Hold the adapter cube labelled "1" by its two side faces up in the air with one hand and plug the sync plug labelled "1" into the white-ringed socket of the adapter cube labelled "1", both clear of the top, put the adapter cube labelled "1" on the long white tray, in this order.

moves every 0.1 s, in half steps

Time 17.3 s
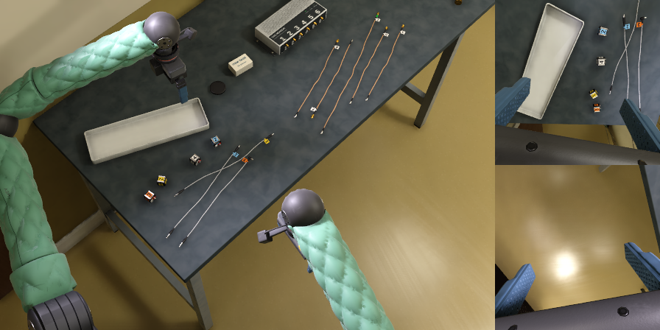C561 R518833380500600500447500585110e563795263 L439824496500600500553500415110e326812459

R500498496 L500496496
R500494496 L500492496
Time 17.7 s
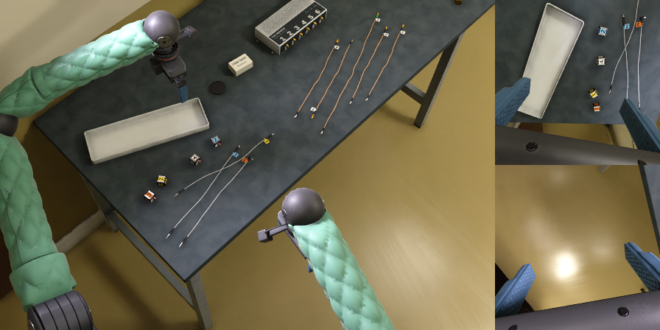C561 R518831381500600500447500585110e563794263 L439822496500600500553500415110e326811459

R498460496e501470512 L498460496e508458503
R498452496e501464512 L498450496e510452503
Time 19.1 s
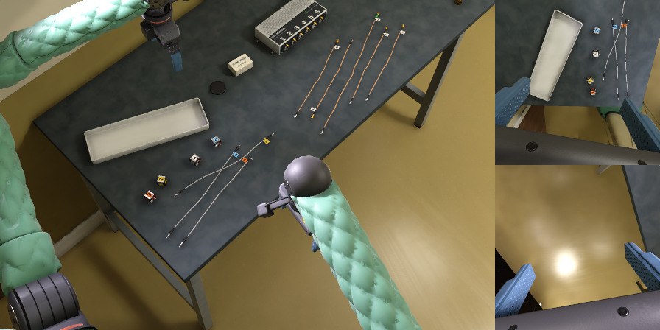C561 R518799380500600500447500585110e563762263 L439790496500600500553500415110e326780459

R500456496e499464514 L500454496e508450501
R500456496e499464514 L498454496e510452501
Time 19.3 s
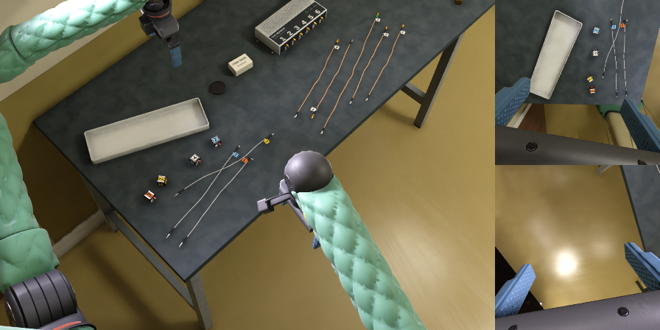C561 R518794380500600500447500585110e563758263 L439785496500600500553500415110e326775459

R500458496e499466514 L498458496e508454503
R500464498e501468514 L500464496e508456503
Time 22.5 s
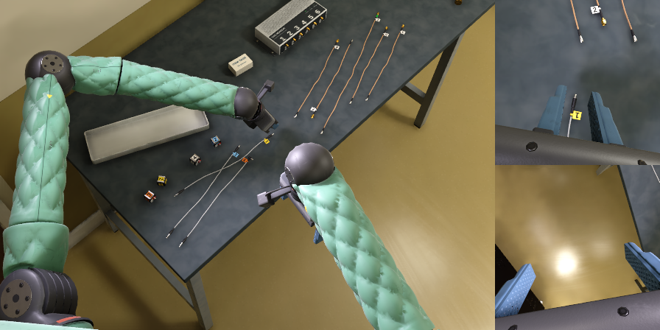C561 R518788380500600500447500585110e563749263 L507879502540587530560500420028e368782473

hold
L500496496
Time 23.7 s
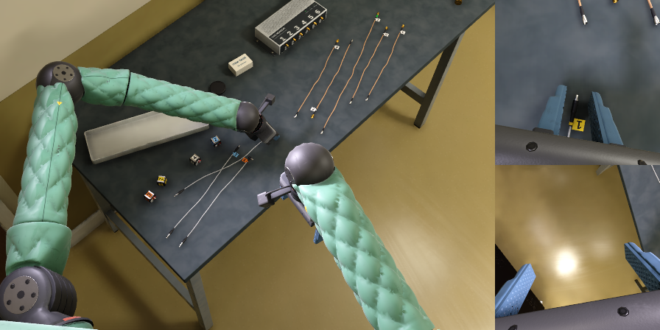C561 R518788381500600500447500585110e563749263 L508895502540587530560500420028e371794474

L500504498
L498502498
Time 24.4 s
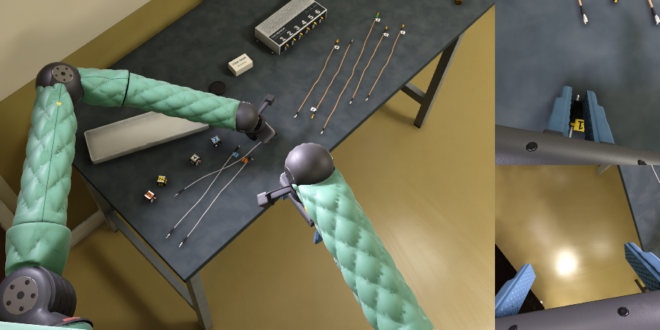C561 R518788380500600500447500585110e563749263 L508895502541586530559500420006e370795474

hold
L502502496
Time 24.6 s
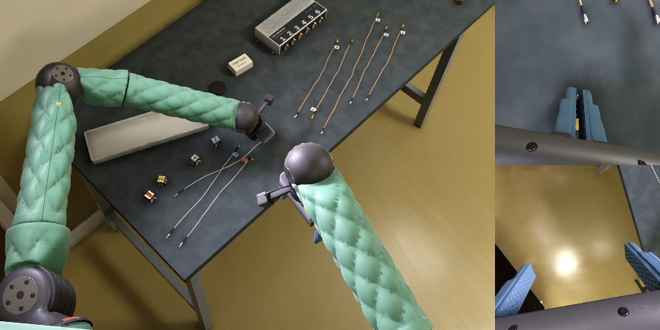C561 R518788381500600500447500585110e563749263 L508895502541586530559500420006e370795474

hold
hold
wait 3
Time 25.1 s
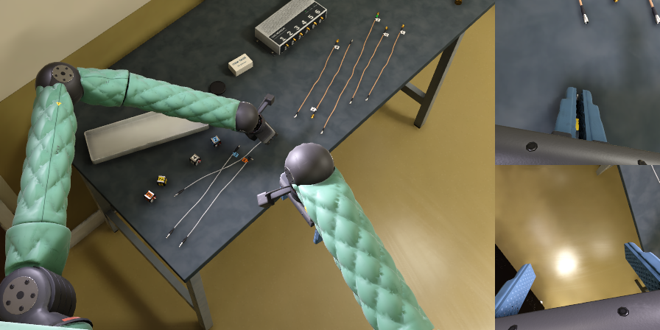C561 R518788380500600500447500585110e563750263 L508895502541586530559500420005e370794474

R498500502498502504500 L502494496
R497502508495506509500 L502484496
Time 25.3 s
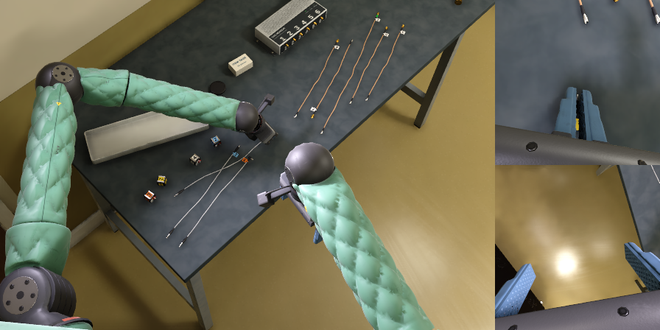C561 R518788380500600499447500585110e563750264 L508895502540586530559500420005e370794474

R494506517489510515500 L500470496
R488510523484516522500 L497456494500498500500
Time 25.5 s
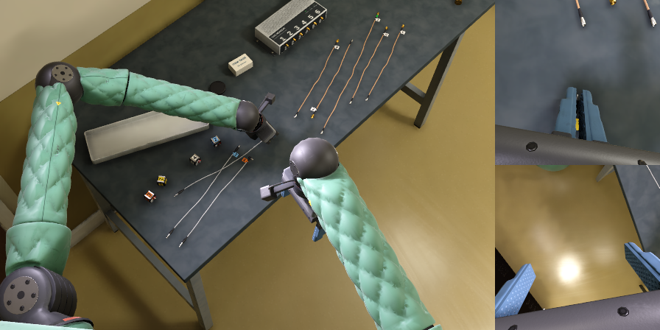C561 R518789383494600496450501587110e563751267 L509893502541586530559500419005e370794474

R485514532479522530500 L493446493500498498500
R484516540476524537500 L493440491500498496500e494486499
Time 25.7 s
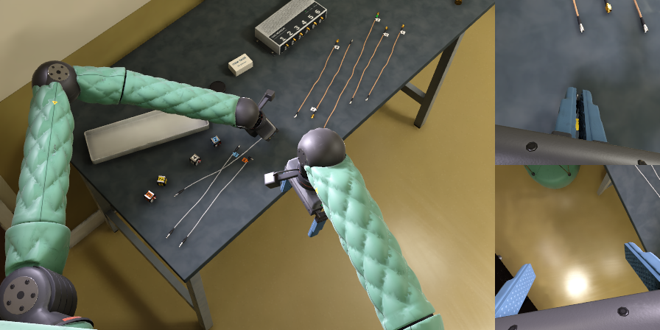C561 R516791387483598489457503590110e563754272 L508887501541586530560499420005e367793474

R485518548472526541500 L489442487497498494500e486484497
R485516550472528541500e490554579 L488448485497498492500
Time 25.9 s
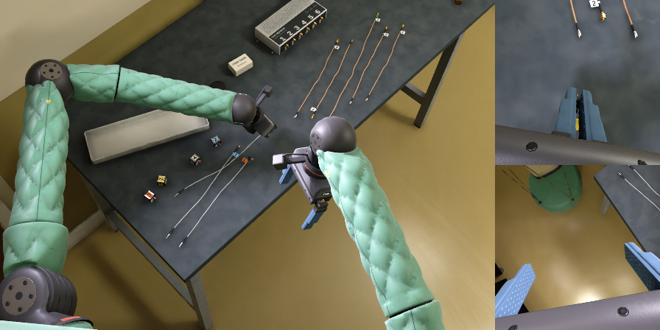C561 R515793392467592481466506594110e562759280 L507881500542586530561498420005e364791473

R485516550472528541500 L486450485497496490500
R483514552472528539484 L488448483497496488500
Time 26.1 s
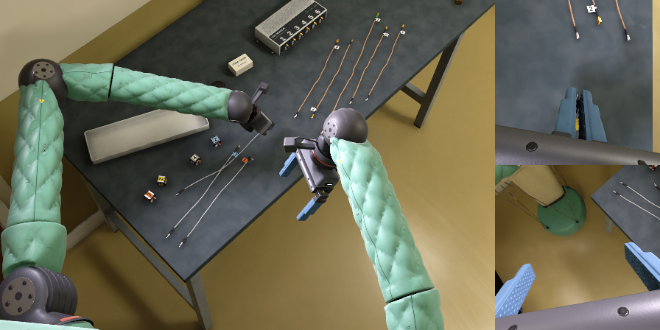C561 R513795398451584476474512596110e562764286 L506877499545584529562495421005e360790473

R483516554472528541500 L486448481495494486500
R484516558472528543465 L486446481494494482500
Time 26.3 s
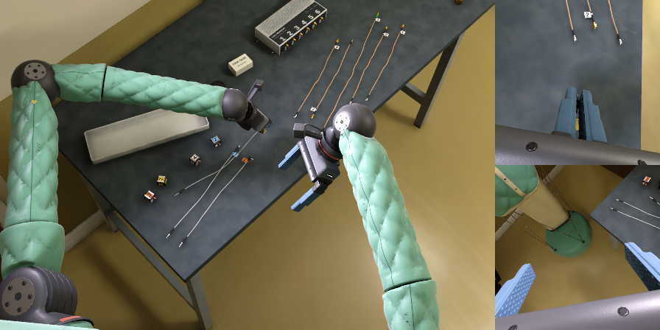C561 R511797404437573473482519596105e561771293 L504872498548583529563490423005e355791472

R486516560472528541500e481572568 L486446481494494479500
R486514560470530541474e479570568 L484444480494492477500
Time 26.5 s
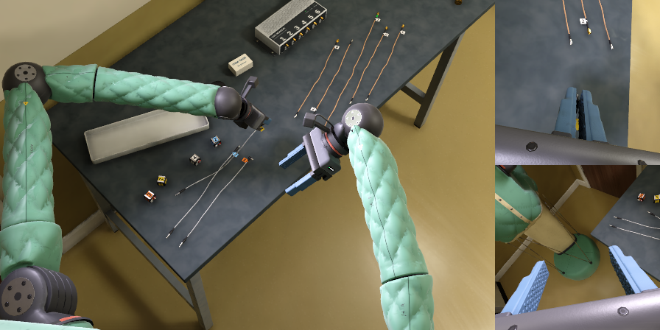C561 R510799411424559473488527595075e559778298 L503866496554579528564484425005e350792471

R486512562470530541500e478576561 L484442480492490477500
R488514562472530541493e478582561 L486444479492490477500
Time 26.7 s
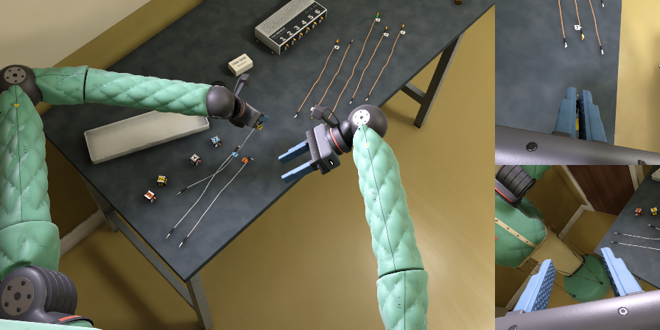C561 R509800418413544477494537593057e558785303 L501860494559575528565476428005e344793470

R491514565472530543500e476582557 L486442481492492477500
R491514565472528543500 L486442481494492477500
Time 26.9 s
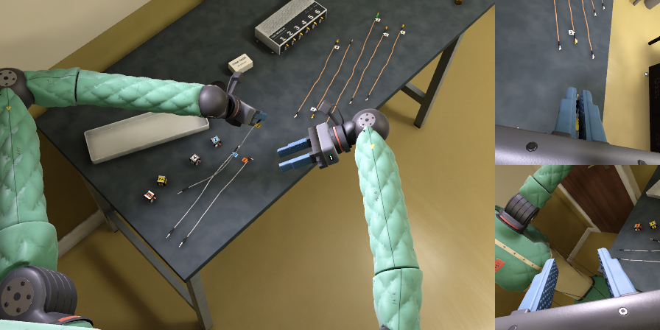C561 R508802425406528482497546589050e557792307 L500855492565571528565468431005e339794469

R491514567472530543500 L486442481494492477500
R493512567472530541500 L486444481492492477500
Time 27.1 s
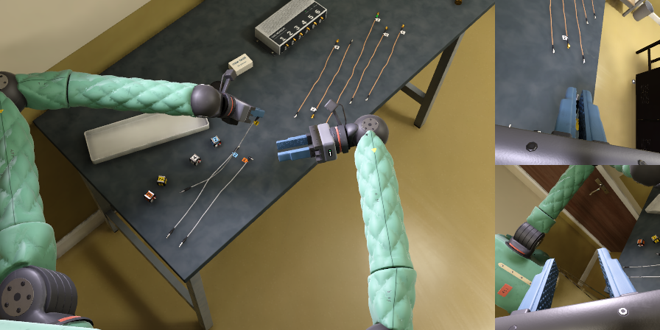C561 R507804433401511490498555584050e555801310 L498849491570566529564461433005e334796467

R495514567470530541500 L486442481491492475500
R495514567472530541500 L484442482493490475500
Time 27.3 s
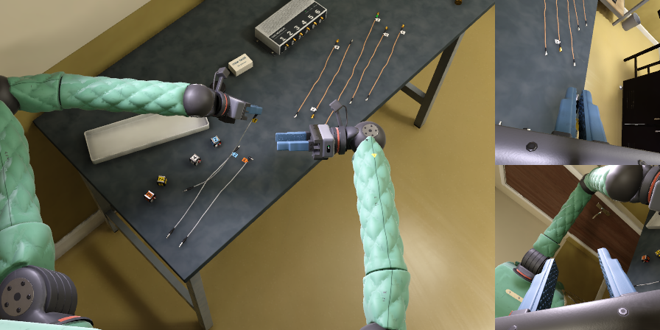C561 R507805441400496501498564577050e554809312 L497843489575560529562453437005e329797466

R495514569472530541500e473572527 L484442482494490477500
R497514569472530543500e472570525 L486442481492492477500
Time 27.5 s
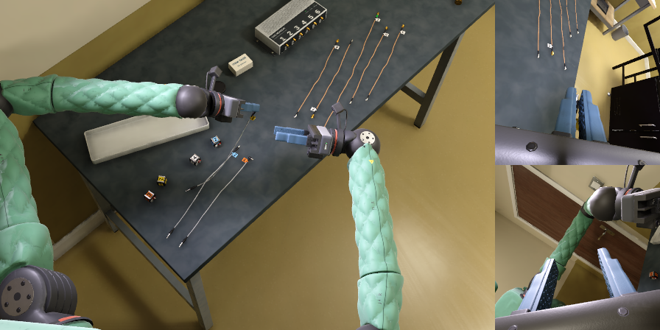C561 R506807448402482512496571570050e552816314 L495837487578554530560446441005e325798464

R499516570470530543500 L484442482492492477500
R501518568472530541500 L484444482494492477500
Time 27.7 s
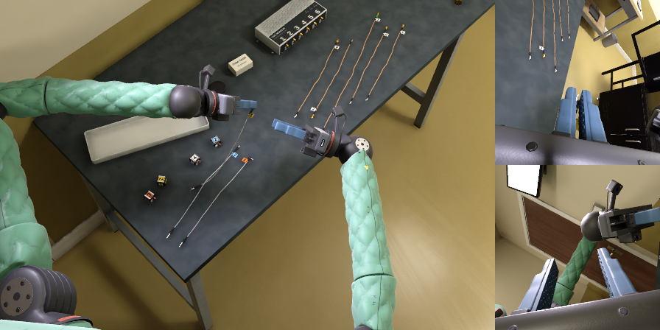C561 R506809456408469525491577563050e550823314 L493831486582548531557439444005e322799463

R499516568472530541500 L484440482493492475500
R497514565472530541497 L484440482493490475500
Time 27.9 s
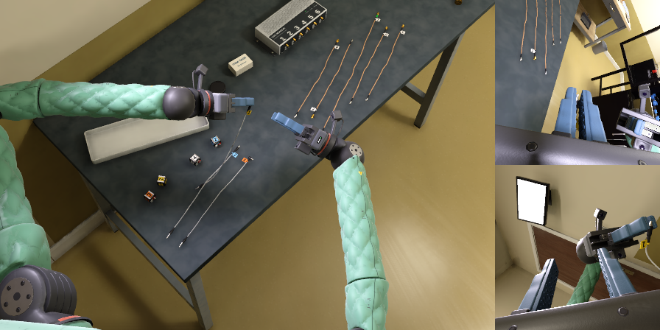C561 R506811464417459538485582556050e548830315 L492826484585541533553433448005e318800461

R485508554474528537500 L482442480492490477500
R474500539475524535500 L480442478492492477500
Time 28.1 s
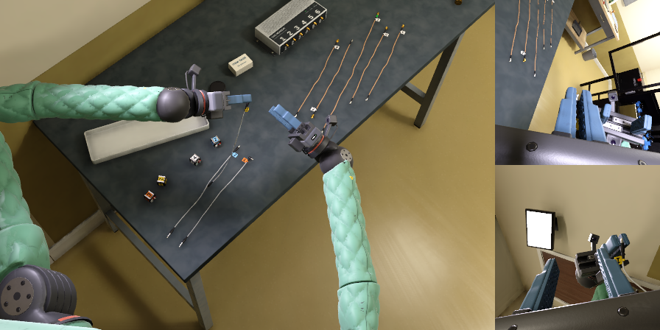C561 R505813470428453550479585549047e546837315 L490820483587535535549427452005e315801460

R460490520481520528486e482550500 L479442474494492477500
R448482507482518524475e483550496 L477444474494490477500
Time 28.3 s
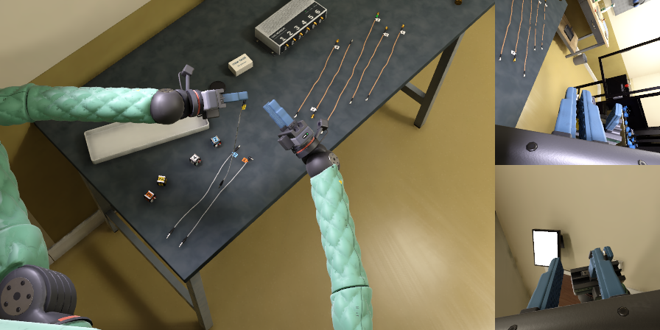C561 R503813473435450557474585545037e545842314 L488815481588530536545423454005e312802458

R447478497486516520500e484546498 L481450474494492479500
R453480493491512515500e480542502 L484460478496494482500
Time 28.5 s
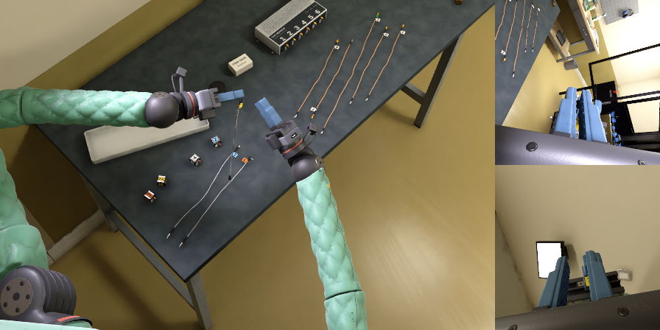C561 R496810474444449565469586541022e545847312 L485809478589522539539418458005e310803457

R465484491495508509500e481532506 L488470485497496488500
R475488494497504506500 L493480491497498492500
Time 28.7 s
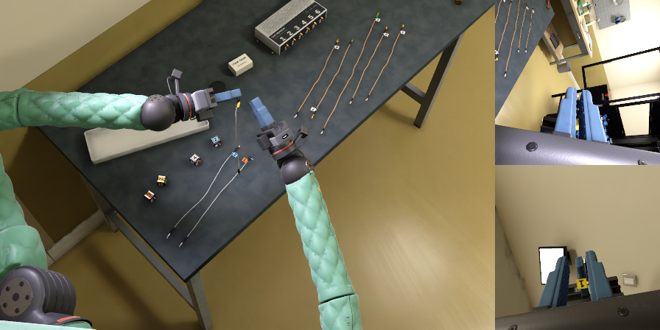C561 R492809473448448568467585540022e543851311 L484806476590519540535415460005e309803456

R487492495 L495488492
L497494494
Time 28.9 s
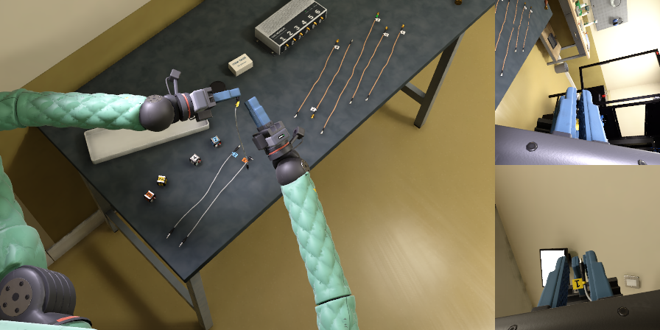C561 R490809473450448569466585540022e542853311 L484805476590518540534414461005e308803456

R500496496500500500500
hold
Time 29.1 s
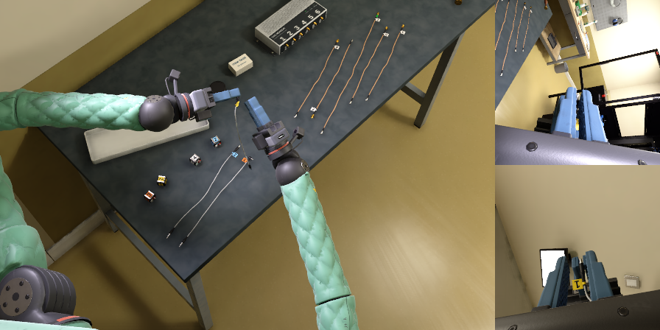C561 R490809473450448569466585539022e542853311 L484805476590518540534415461005e308803456

hold
hold
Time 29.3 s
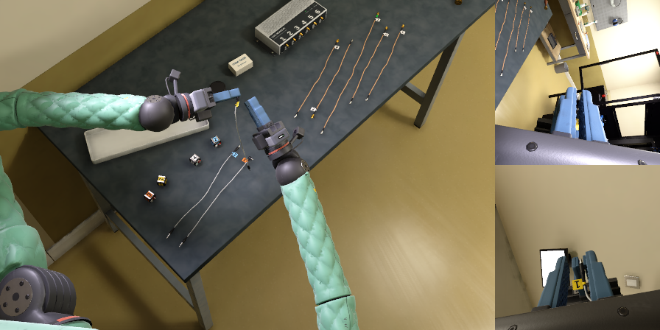C561 R490809473450448569466585539022e542853311 L484805476590518540534415461005e308803456

R497494494 L500494496
R497494492 L497492494
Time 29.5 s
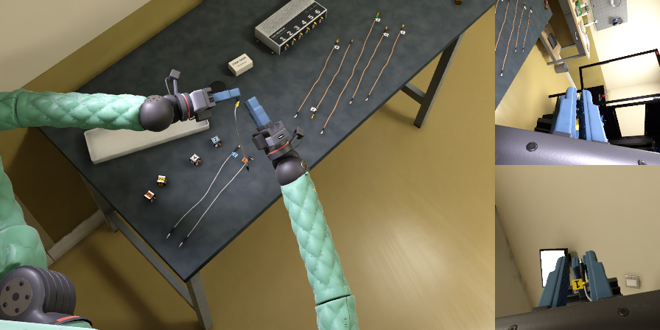C561 R490808473450448569466585539022e543853311 L484805476590518540534415461005e308803456

R497494494
hold
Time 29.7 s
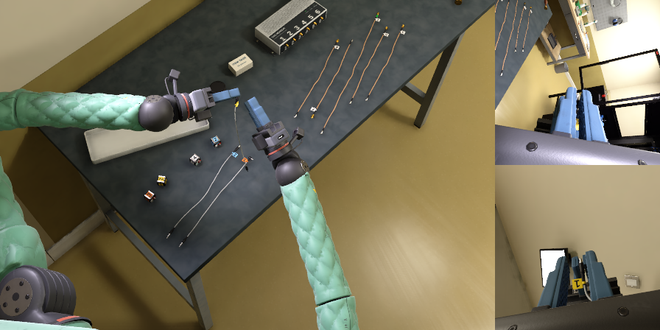C561 R490808473450448569466585539022e543853311 L483804475590518540534415461005e308803456

hold
hold
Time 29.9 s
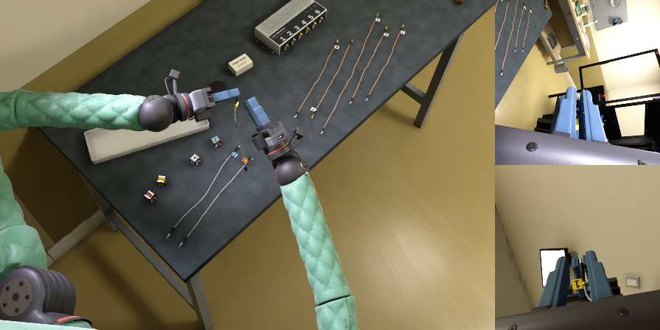C561 R490808473450448569466585539022e543853311 L483804475590518540534415461005e308803456

hold
L500496496
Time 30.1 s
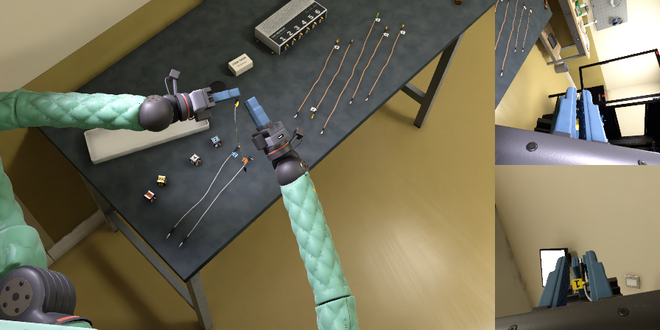C561 R490808473450448569466585539022e543853311 L483804475590518540534415461005e308803456

hold
hold
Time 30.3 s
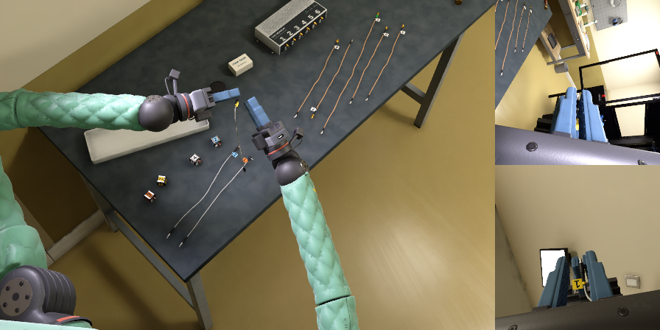C561 R490808473450448569466585539022e543853311 L483804475590518540534415461005e308803456

R493494495
R489494495498500500500
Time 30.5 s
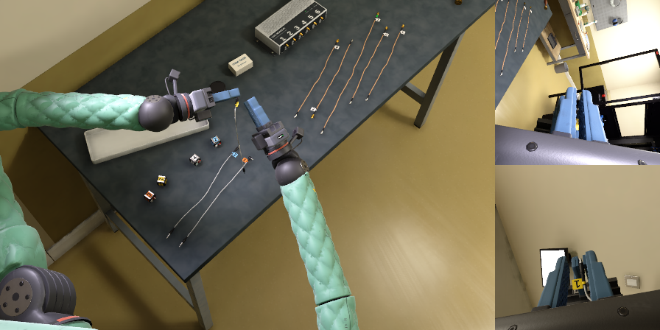C561 R490808472450448569466585539022e543853311 L483804475590518540534415461005e308803456

R481492496496500500500
R478488496496498500500
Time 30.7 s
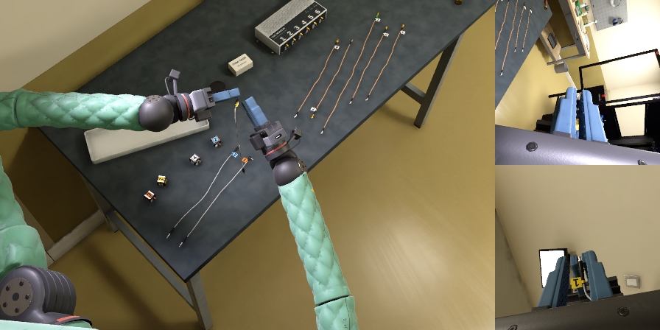C561 R488808472450449570465586538022e543853311 L483804475590518540534415461005e308803456

R478488496
R481490496498500498500
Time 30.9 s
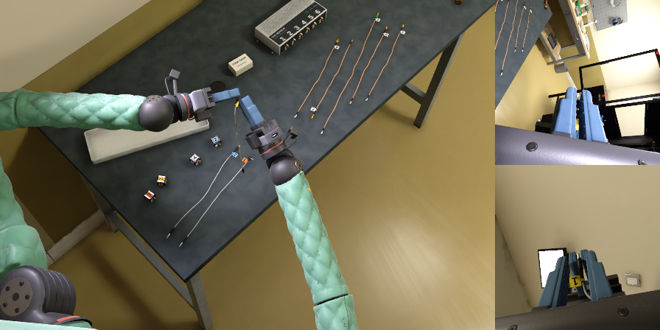C561 R486806472449449570465586537022e542853312 L483804475590518540534415461005e308803456

R487494495
R494492497500500500500
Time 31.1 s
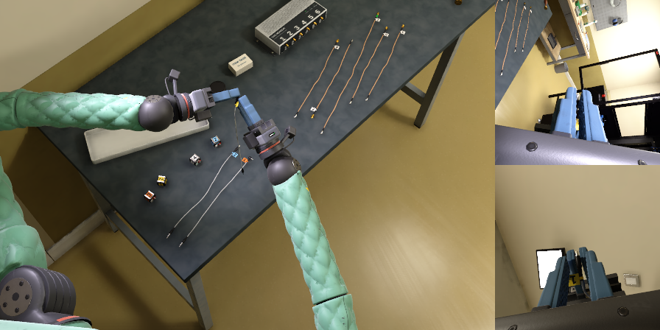C561 R484806472449450570466587536022e542852312 L483804475590518540534415461005e308803456

R496494496
hold
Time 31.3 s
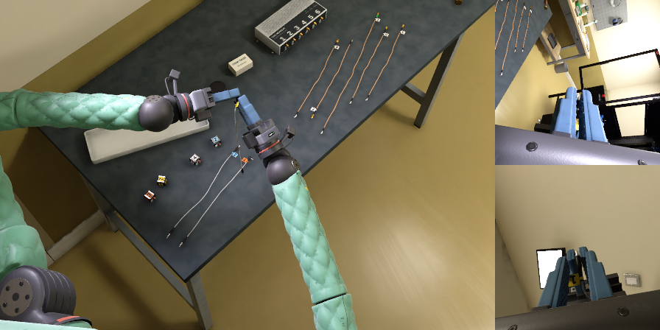C561 R484806472449450570465586536022e542853312 L483804475590518540534415461005e308803456

hold
R500498496500500500478
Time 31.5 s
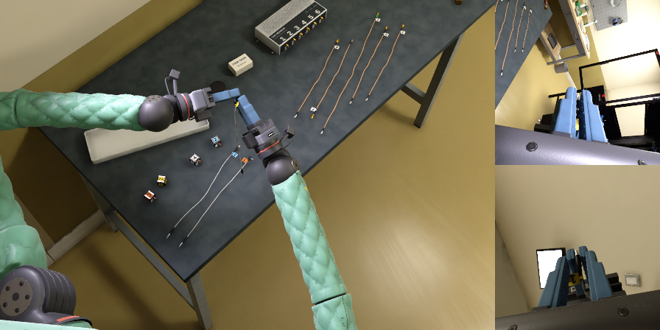C561 R484806472449450570465586536022e542853312 L483804475590518540534415461005e308803456

hold
hold
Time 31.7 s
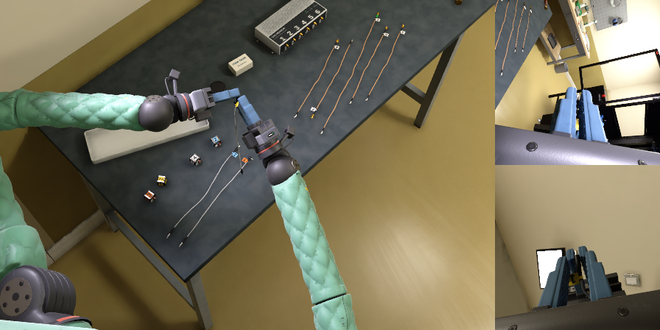C561 R484806472449450570465587536012e542853312 L483804475590518540534415461005e308803456

hold
hold
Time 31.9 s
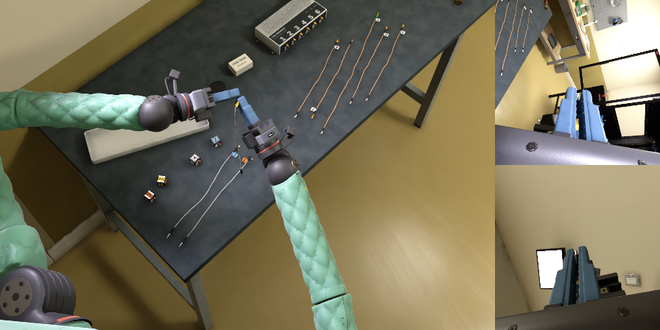C561 R484806472449450570465587536006e542853312 L483804475590518540534415461005e308803456

hold
hold
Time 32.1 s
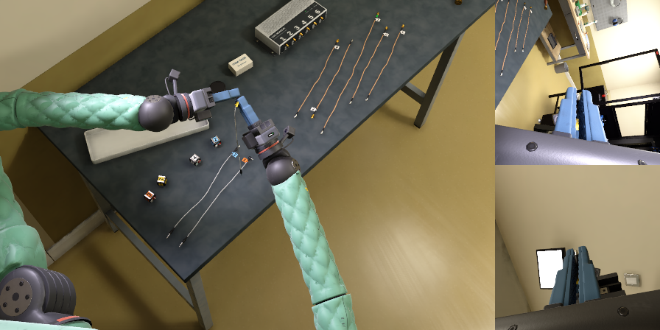C561 R484806472449450570465587536005e542853312 L483804475590518540534415461005e308803456

hold
L500496496500500500518
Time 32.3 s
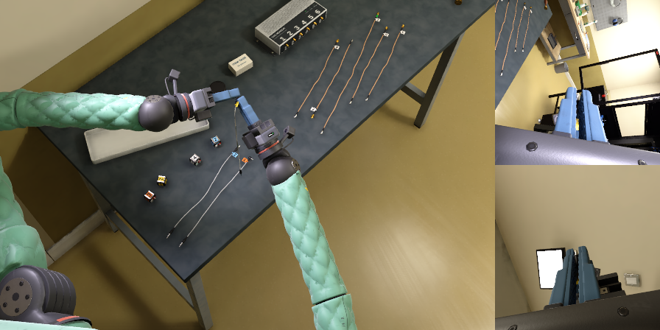C561 R484806472449450570465587536005e542853312 L483804475590518540534415461005e308803456

hold
hold
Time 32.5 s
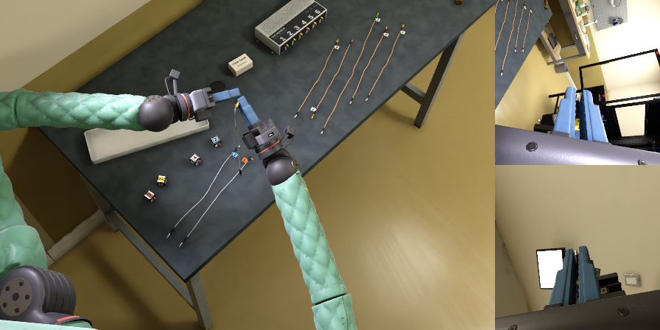C561 R484806472449450570465587536005e542853312 L483804475590518540534415461018e308803456

hold
hold
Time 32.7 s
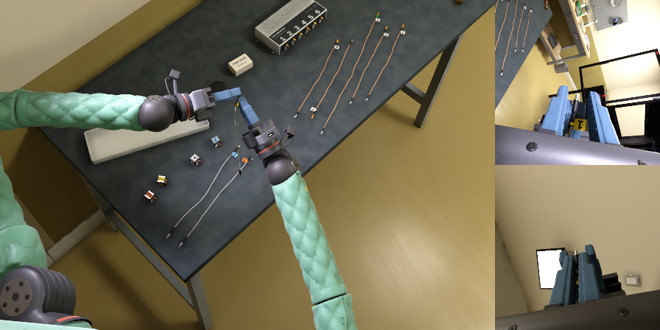C561 R484806472449450570465587536005e542853312 L483804475590518540534415461023e308803456

L494494497
L488490497
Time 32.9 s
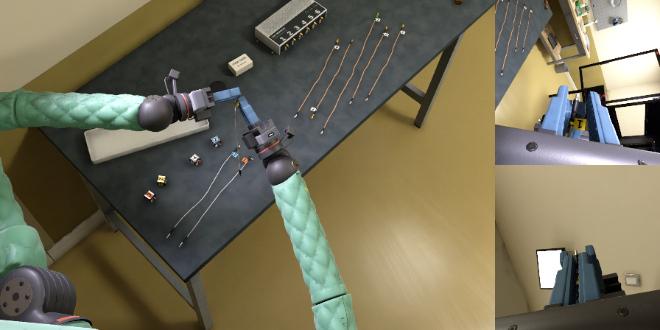C561 R484806472449450570465587536005e542853312 L483804475590518540534415461023e308804456

L476486498
L464482500
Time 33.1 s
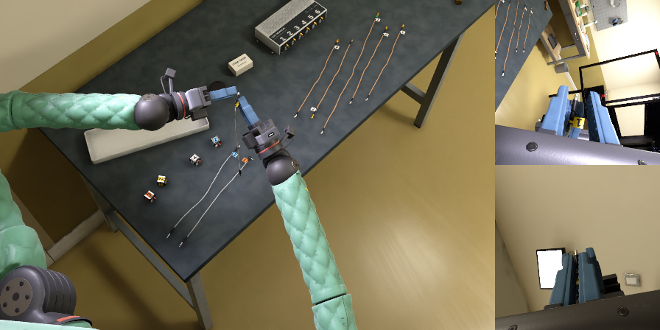C561 R484806472449450570465587536005e542853312 L481803476590518540534415461023e306804454

R498494496502500496500 L455488496503504506500e468520477
R497494494503498492500 L449498495503508512500e461526474
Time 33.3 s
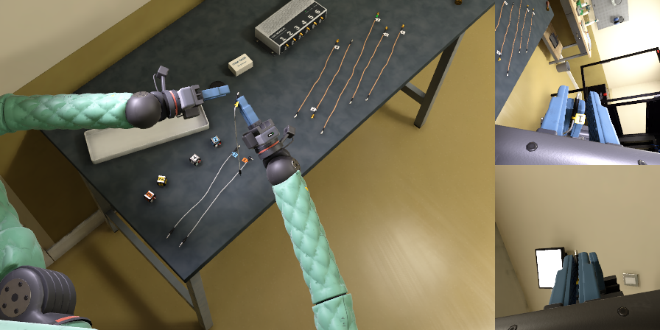C561 R484806472449450570466587537005e542852312 L476802476590519539535415460023e302806452

R499494494506494483500 L449514491502516522500e463518474
R499492492508492477500 L450532487503524530500
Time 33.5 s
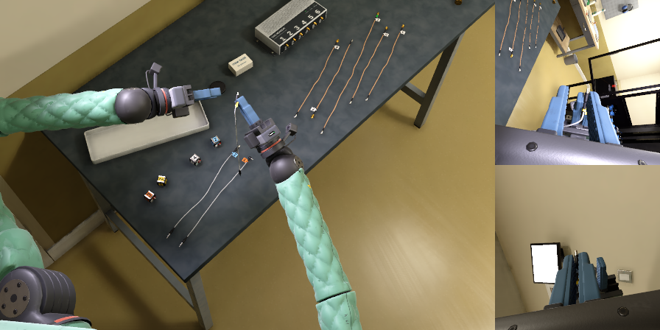C561 R484805472443452567472588538005e544848312 L470805475590528533540420456023e297809448

R499492490509492473500 L454546483506528536500
R499492490511492469500 L454556479506532542500
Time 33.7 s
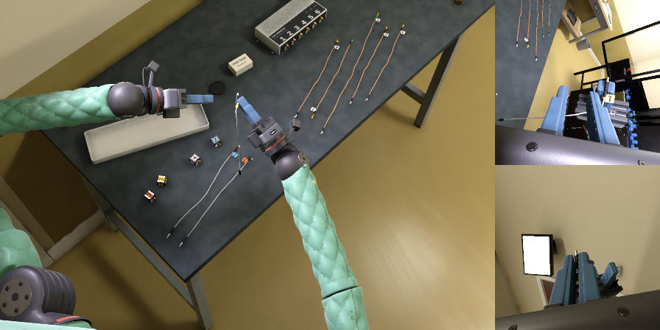C561 R484805471437456564480589541005e547841312 L465810473589539524546427450023e293809445

R497492490513492467500 L456560478506534544500
R499492490512490465500 L451564477507538546500
